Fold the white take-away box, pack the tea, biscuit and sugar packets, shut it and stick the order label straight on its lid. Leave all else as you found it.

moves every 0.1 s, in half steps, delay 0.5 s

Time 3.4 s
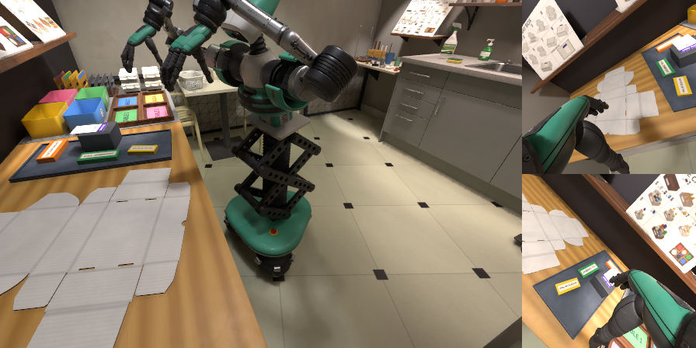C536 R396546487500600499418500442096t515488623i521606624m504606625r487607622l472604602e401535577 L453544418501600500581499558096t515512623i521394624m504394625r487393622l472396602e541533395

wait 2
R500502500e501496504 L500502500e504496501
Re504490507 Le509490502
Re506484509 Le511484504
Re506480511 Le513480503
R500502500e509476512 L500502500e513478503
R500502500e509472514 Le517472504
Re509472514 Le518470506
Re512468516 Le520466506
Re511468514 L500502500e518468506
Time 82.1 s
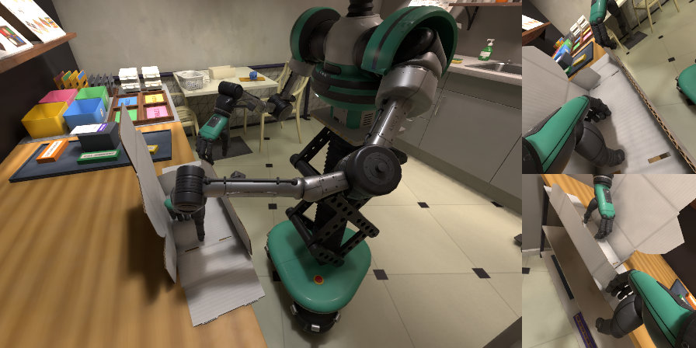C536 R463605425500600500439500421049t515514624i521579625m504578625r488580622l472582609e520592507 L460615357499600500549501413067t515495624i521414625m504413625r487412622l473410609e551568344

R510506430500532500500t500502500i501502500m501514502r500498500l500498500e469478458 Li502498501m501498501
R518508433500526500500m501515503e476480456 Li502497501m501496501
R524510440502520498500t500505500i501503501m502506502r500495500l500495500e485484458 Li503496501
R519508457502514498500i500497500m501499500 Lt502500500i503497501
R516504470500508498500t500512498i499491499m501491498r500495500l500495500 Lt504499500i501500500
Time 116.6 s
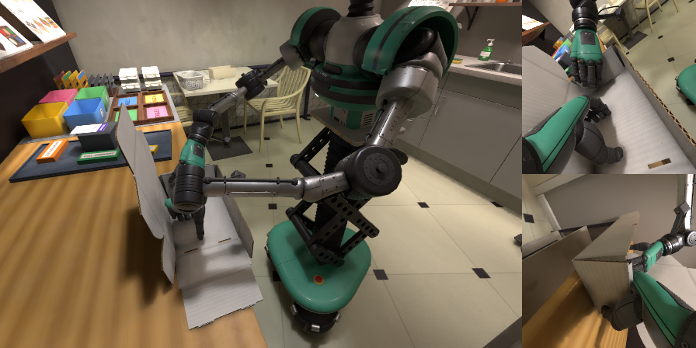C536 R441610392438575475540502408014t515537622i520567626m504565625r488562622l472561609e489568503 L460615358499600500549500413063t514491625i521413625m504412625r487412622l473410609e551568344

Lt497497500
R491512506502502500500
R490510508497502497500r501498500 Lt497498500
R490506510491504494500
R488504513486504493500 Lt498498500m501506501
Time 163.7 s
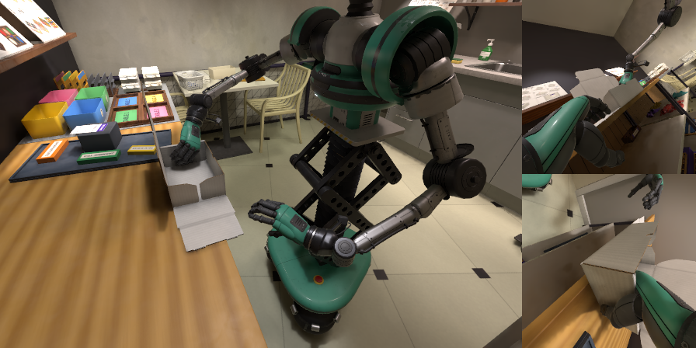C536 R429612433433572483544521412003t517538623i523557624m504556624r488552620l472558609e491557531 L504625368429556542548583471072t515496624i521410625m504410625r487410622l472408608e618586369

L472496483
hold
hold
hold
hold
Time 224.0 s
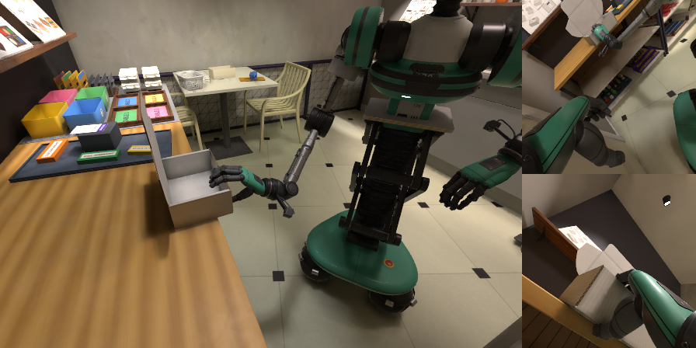C536 R470608383406524477477403492061t516504625i521580625m504581625r488581622l472592608e557592468 L635607375500600500599500514073t515497625i521410626m504410626r487409622l473408608e735570410

Rt499499500i500503500m500504500r500503500l500501499
Rt499495500i500508500m500507500r500507500l500505498
Rt499488499i500514501m500516501r500514500l501508496
Rt498487497i500520499m500519500r500516500l501508496
Rt499493498i500515499m500515500r500516500l500508496
Rl499504498
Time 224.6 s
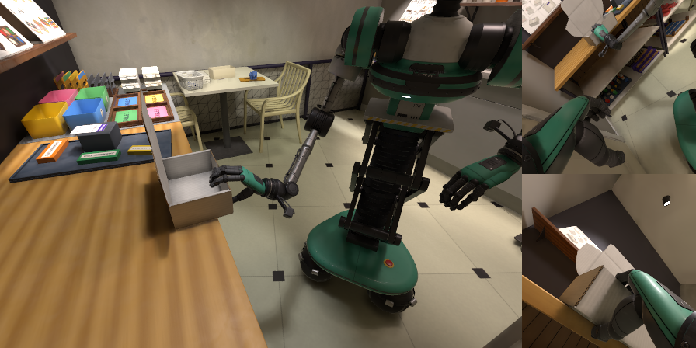C536 R470608383406524477478403492067t517500625i521582625m504582625r487583622l472594608e557592468 L635607375500600500599500514073t515497625i521410626m504410626r487409622l473408608e735570410

Rt500501501m500503500l499502499
hold
hold
hold
hold
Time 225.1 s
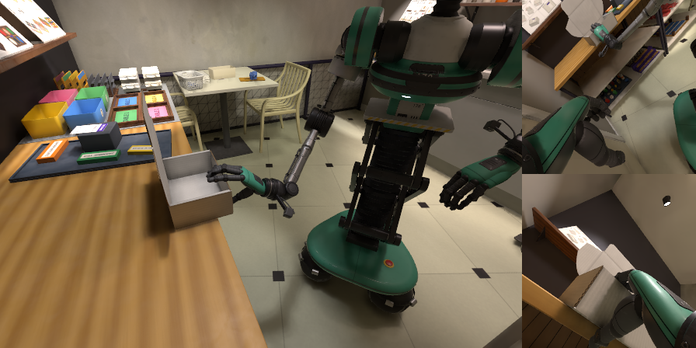C536 R470608383406524477478403492096t515487623i521604625m504603625r487602622l473603603e557592468 L635607375500600500599500514073t515497625i521410626m504410626r487409622l473408608e735570410

R513498505
R525498511
R530496518
R529490522
R520484528
R507476535
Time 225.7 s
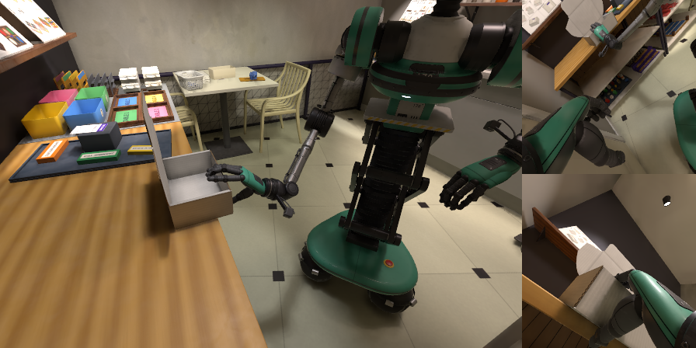C536 R471608383406524477478403492096t515488623i521606624m504606625r487607622l472605602e557592468 L635607375500600500599500514073t515497625i521410626m504410626r487409622l473408608e735570410

R493466544e497500552
R484460548
R474462542
R469470529
R463482510
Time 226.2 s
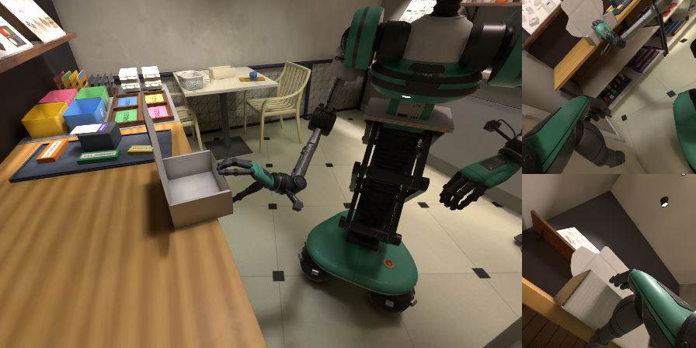C536 R477606389406524477477403492096t515488623i521606624m504606625r487607622l472605602e562595476 L635607375500600500599500514073t515497625i521410626m504410626r487409622l473408608e735570410

R458494493
R455500483
R455500481
R457500481
R457500481
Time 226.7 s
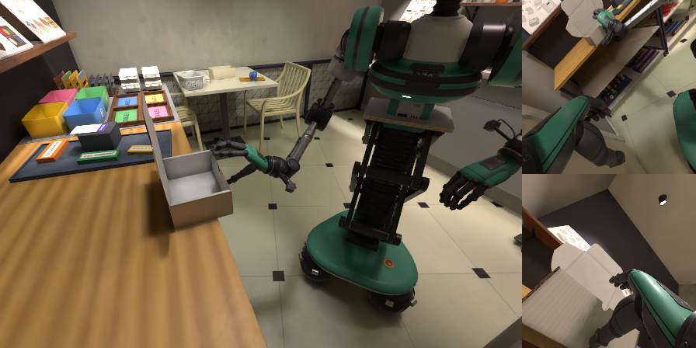C536 R472597399406524477477403492096t515488623i521606624m504606625r487607622l472605602e560594487 L635607375500600500599500514073t515497625i521410626m504410626r487409622l473408608e735570410

R457500481
R462498486
R498498502
R539496518
R564496529e534518552
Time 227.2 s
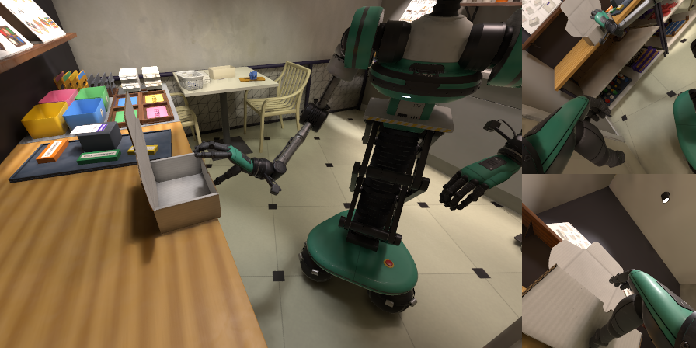C536 R461597395406523477478403492096t515488623i521606624m504606625r487607622l472605602e554592481 L635607375500600500599500514073t515497625i521410626m504410626r487409622l473408608e735570410

R571492534e536514556
R571494534e540512555
R566494531e539508547
R541498520
R516498507
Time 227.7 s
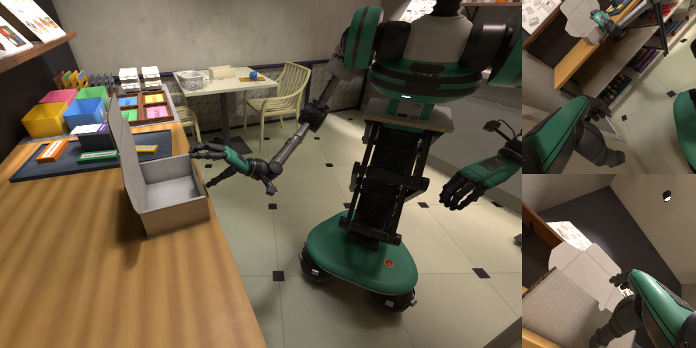C536 R460596395406524477477403492096t515488623i521606624m504606625r487607622l472605602e553592479 L635608375500600500599500514073t515497625i521410626m504410626r487409622l473408608e735570410

hold
hold
hold
R500496498
R502490489498494500500
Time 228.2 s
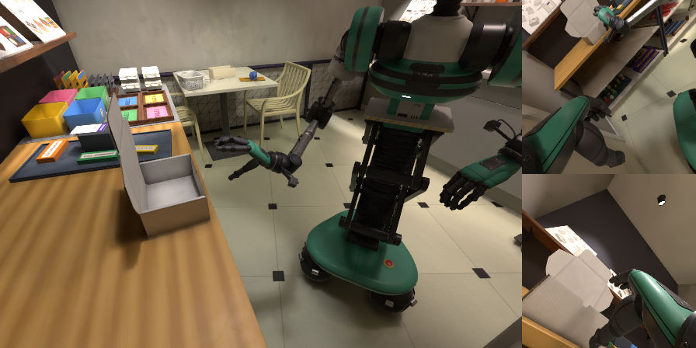C536 R475595402406524477477403492096t515488623i521606624m504606625r487607622l472605602e562594491 L635607375500600500599500514073t515497625i521410626m504410626r487409622l473408608e735570410

R503482477496484501500e494498501
R507472464494476501500e490498502
R512464452494470501500e486496501
R520456441494462501500e482494502
R527450433494456499500e480492502
R536448429495450497500e476490503
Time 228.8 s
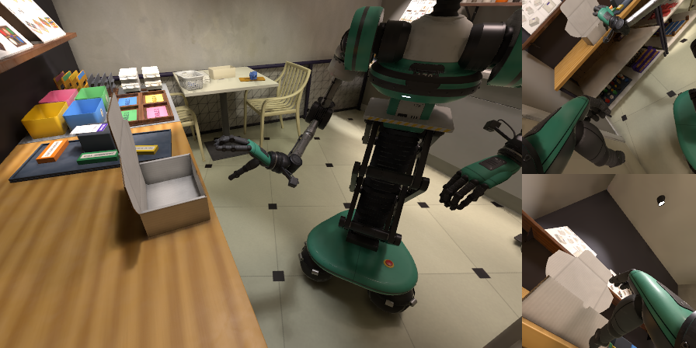C536 R475594401406523475478403492096t515488623i521606624m504606625r487607622l472605602e561594491 L635607375500600500599500514073t515497625i521410626m504410626r487409622l473408608e735570410

R548446426497444495500e474488503
R560448428501440494500e470486504
R569452432508438490500e467486507
R577460441516438486500e465484507
R584468452521440483500e462480506
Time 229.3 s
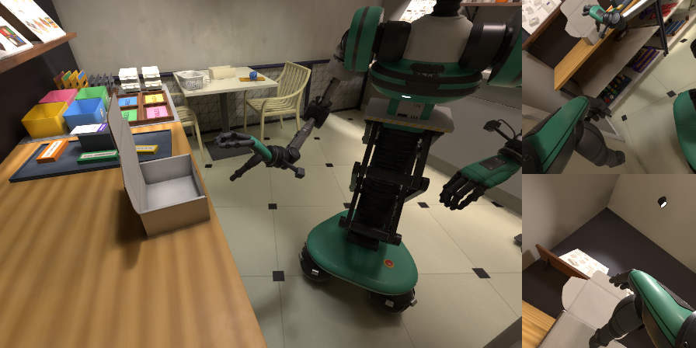C536 R479584386417521448481402491096t515488623i521606624m504606625r487607622l472605602e558593491 L635607375500600500599500514073t515497625i521410626m504410626r487409622l473408608e735570410

R584476464527444482500e460476506
R583488478535450480500e459474507
R580498493543456481500e457474507
R569508508549466479500e457472507
R558514520553476481500e460470506
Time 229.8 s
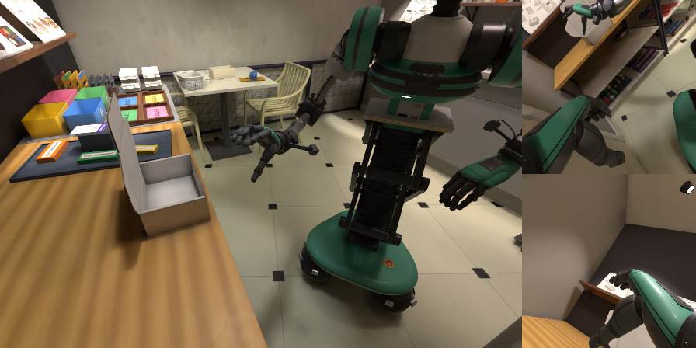C536 R497572366456529415482404477096t515488623i521606624m504606625r487607622l472605602e551590492 L635608375500600500599500514073t515497625i521410626m504410626r487409622l473408608e735570410

R546518535555488482500e462470506
R532518546556498484500e464470506
R520518555556508486500e468472505
R509512560553518489500e470472502
R500510566549526492500
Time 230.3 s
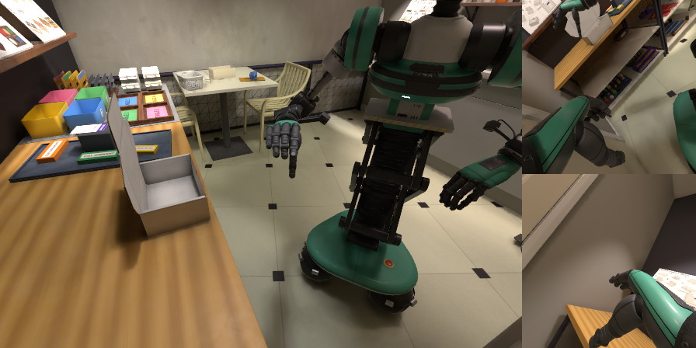C536 R520571362500560420484421440096t515488623i521606624m504606625r487607622l472605602e542585493 L635608375500600500599500514073t515497625i521410626m504410626r487409622l473408608e735570410

R492506567544530495500
R486500566540532498500
R483496565535534501500
R484492561529536502500
R485488556523534503500
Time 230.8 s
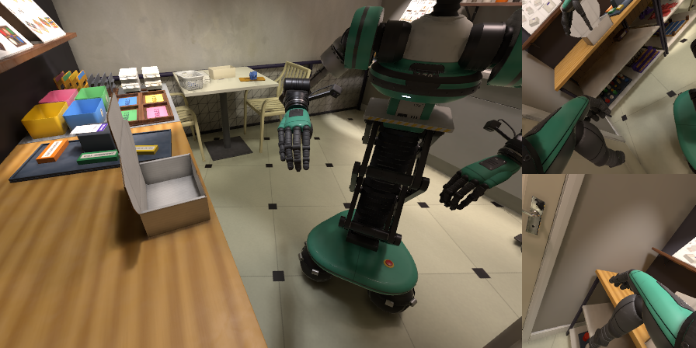C536 R528577375511590458474462411096t515488623i521606624m504606625r487607622l472605602e533577495 L635607375500600500599500514073t515497625i521410626m504410626r487409622l473408608e735570410

R486488550519530504500
R486488542515526505500
R491490533511522504500e487482499
R495492524509516502500
R497494515507510503500
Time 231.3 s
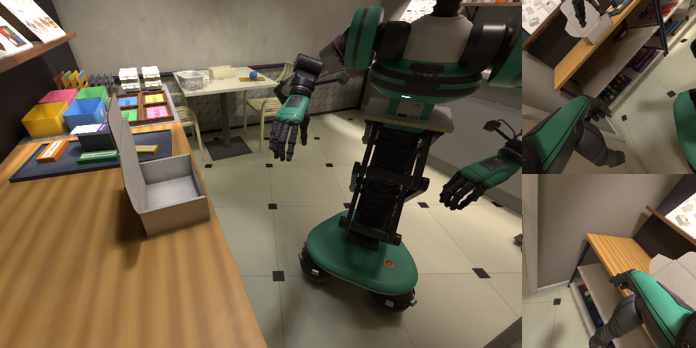C536 R525578393505599487446492416096t515488623i521606624m504606625r487607622l472605602e528572496 L635607375500600500599500514073t515497625i521410626m504410626r487409622l473408608e735570410

R497498507
hold
hold
hold
R452504514500504500500
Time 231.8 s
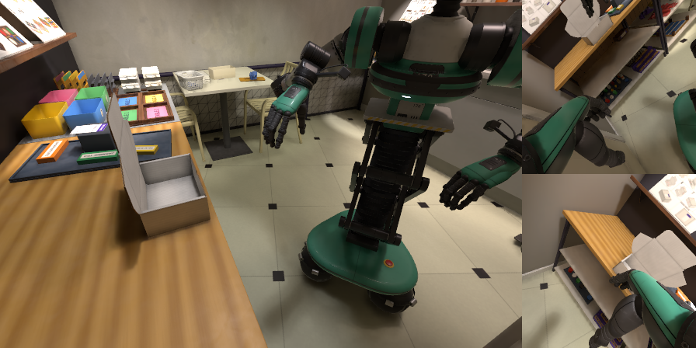C536 R522576404501600499428500430096t515488623i521606624m504606625r487607622l472605602e525568496 L635607375500600500599500514073t515497625i521410626m504410626r487409622l473408608e735570410

R402508529500508500500
R379512538500510500500
R379512536500510500500
R381510536500510500500
R381510536500510502500
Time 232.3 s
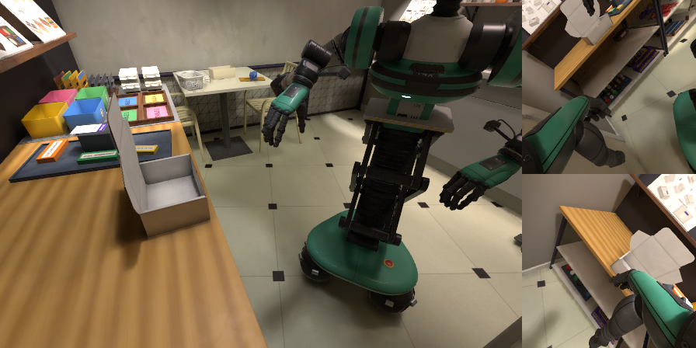C536 R521575405500600500427500432096t515488623i521606624m504606625r487607622l472605602e525567496 L635607375500600500599500514073t515497625i521410626m504410626r487409622l473408608e735570410

R381512536500510502500
R381512536500512502500
R381510536498512502500
R380510534498510502500
R380510534500510502500
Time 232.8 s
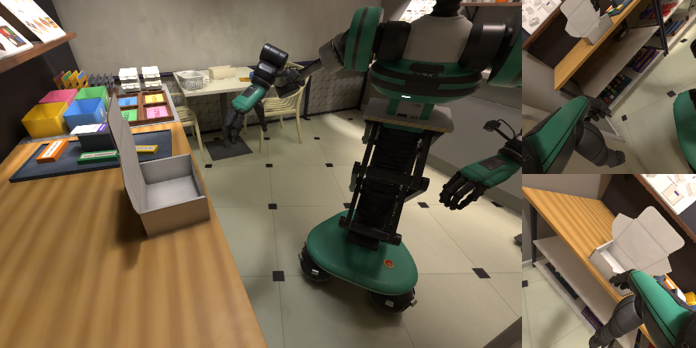C536 R490578414501600500421501439096t515488623i521606624m504606625r487607622l472605602e526566504 L635607375500600500599500514073t515497625i521410626m504410626r487409622l473408608e735570410

R381510536500510502500
R380510534500510502500
R388510532500510502500
R429504521
R473500508
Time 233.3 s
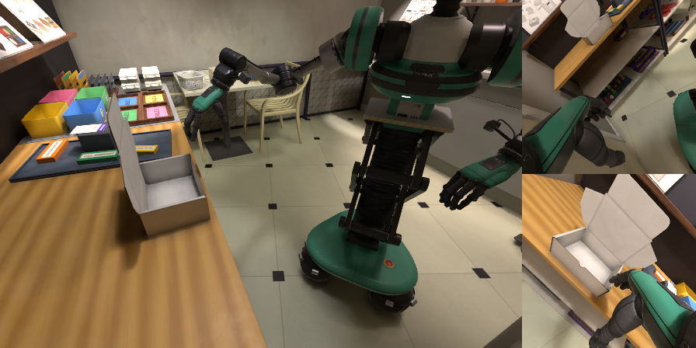C536 R458581423501600500416501446096t515488623i521606624m504606625r487607622l472605602e524563504 L635607375500600500599500514073t515497625i521410626m504410626r487409622l473408608e735570410

hold
hold
R502500498
hold
R500502498
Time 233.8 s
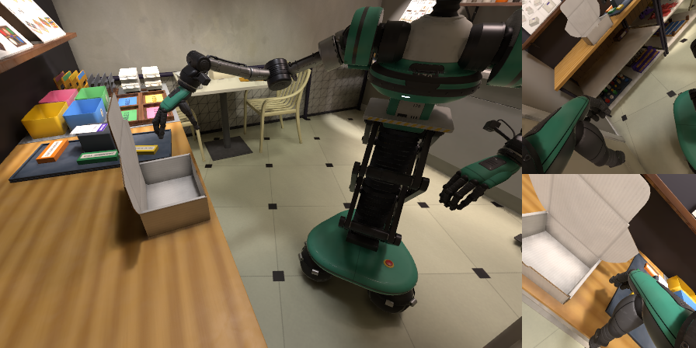C536 R433583431501600500412501452096t515488623i521606624m504606625r487607622l472605602e517555496 L635607375500600500599500514073t515497625i521410626m504410626r487409622l473408608e735570410

hold
hold
hold
B501498500
B505491499
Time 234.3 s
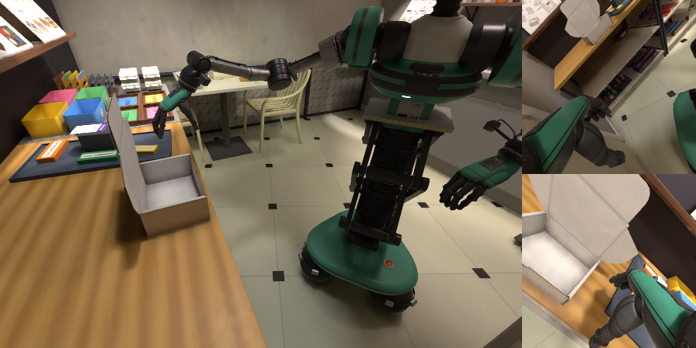C536 R433583431500600500412500452096t515488623i521606624m504606625r487607622l472605602e517555495 L635607375500600500599500514073t515497625i521410626m504410626r487409622l473408608e735570410

B511481497
R494506499 B517471495
B522461494
B526453493
B529448492
B531444492
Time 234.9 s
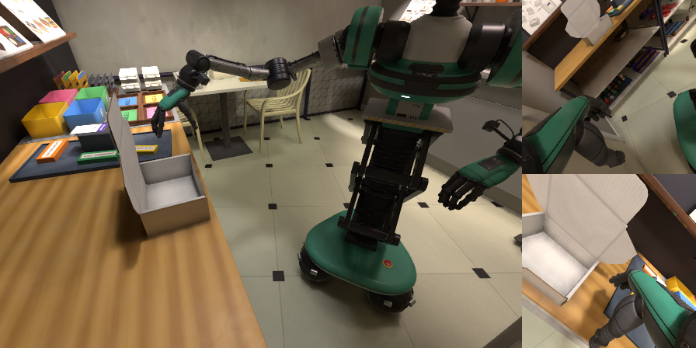C536 R432582431500600500412500453096t515488623i521606624m504606625r487607622l472605602e516555495 L633607375499600500599501514073t515497625i521410626m504410626r487409622l473408608e734570410

B532442492
B533441491
B532442491
B530446492
B527452493
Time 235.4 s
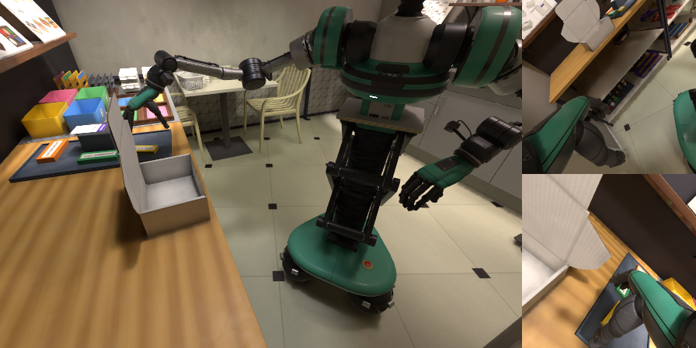C536 R403583435500600500411500455096t515488623i521606624m504606625r487607622l472605602e492555497 L604607374500600500599500511073t515497625i521410626m504410626r487409622l473408608e708570407

B524459494
B519467495
B513477496
B507487498
hold
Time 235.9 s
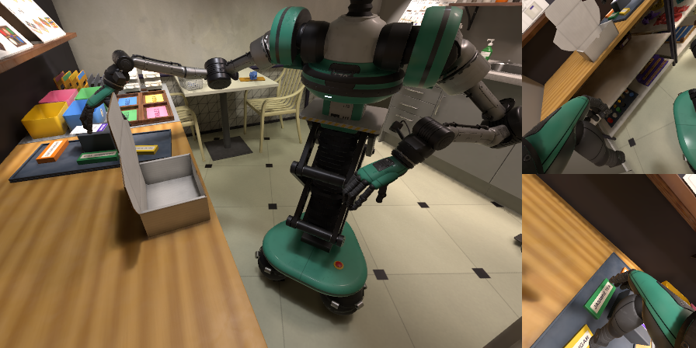C536 R371584440500600500410501457096t515488623i521606624m504606625r487607622l472605602e459555501 L570608374500600500600500509073t515497625i521410626m504410626r487409622l473408608e672570404

hold
hold
hold
hold
hold
